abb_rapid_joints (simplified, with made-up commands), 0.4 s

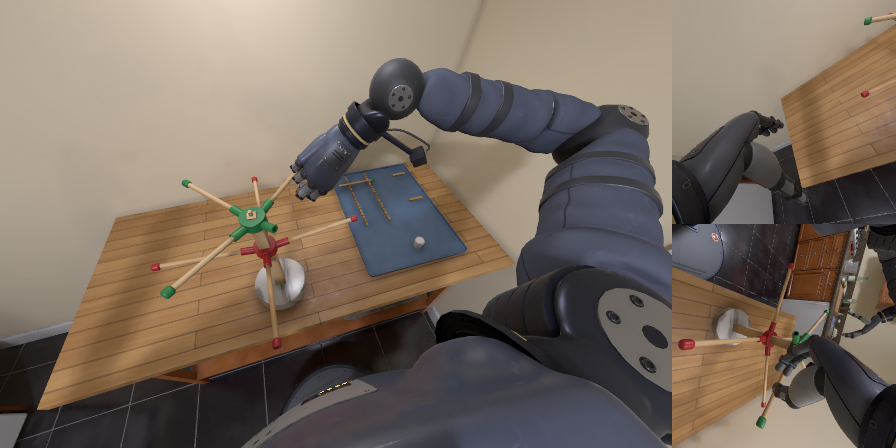R joints 96 63 -81 126 107 -57 -82, 456 -131 361, 67 21 -71, -53 80 -27, 16, tips 15 31 124, 24 62 125, 7 63 125, -10 40 66, -22 39 60. L joints 75 105 -50 127 93 -74 26, 380 419 394, 0 0 -100, -100 0 0, 96, tips 15 12 123, 21 -106 124, 4 -106 125, -13 -107 122, -28 -104 102. Torso joints 760. Base. Camera 119 -32 665, 56 -26 -78, -42 -91 0
T_ROB_R: MoveAbsJ [96.1,63.3,-81.3,125.6,107.3,-57.0,-81.6], v10, fine, tool0;
T_ROB_R: g_MoveTo 16.1;
T_ROB_R: Set_thumb [14.9,31.1,124.1];
T_ROB_R: Set_index [23.9,61.9,125.0];
T_ROB_R: Set_middle [6.7,62.5,124.9];
T_ROB_R: Set_ring [-9.9,40.0,66.1];
T_ROB_R: Set_little [-21.6,39.1,59.8];
T_ROB_L: MoveAbsJ [74.8,105.4,-50.2,127.3,93.0,-73.7,26.1], v10, fine, tool0;
T_ROB_L: g_MoveTo 96.0;
T_ROB_L: Set_thumb [15.1,12.0,123.1];
T_ROB_L: Set_index [21.1,-105.7,124.2];
T_ROB_L: Set_middle [4.0,-106.2,125.3];
T_ROB_L: Set_ring [-12.5,-106.9,121.6];
T_ROB_L: Set_little [-28.1,-104.4,102.2];
Set_torso [759.9];
Set_base [0.0,0.0,0.0];

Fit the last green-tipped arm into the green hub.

T_ROB_R: MoveAbsJ [90.6,69.9,-83.1,123.2,101.4,-48.5,-73.5], v200, fine, tool0;
T_ROB_R: g_MoveTo 16.0;
T_ROB_R: Set_thumb [15.1,31.1,124.1];
T_ROB_R: Set_index [23.9,62.0,124.9];
T_ROB_R: Set_middle [6.7,62.6,124.9];
T_ROB_R: Set_ring [-9.9,39.9,66.2];
T_ROB_R: Set_little [-20.5,39.1,59.0];
Set_base [-0.1,0.0,0.0];
